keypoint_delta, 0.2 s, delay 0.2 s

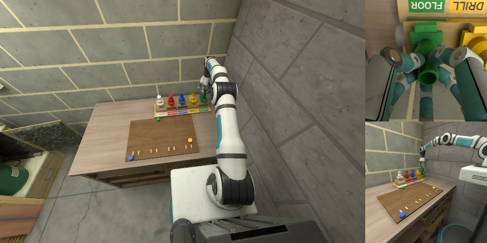R 186 687 804, 0 100 0, -70 0 71, 18, tips 0 -16 145, 18 -7 146, 11 15 146, -9 13 146, -14 -5 146. Base. Head -7 54. Camera 876, 0 81 58, 100 0 0

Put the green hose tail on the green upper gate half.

R503511502487501509508500488t500518489i473511481m485476481r518480483l526508482
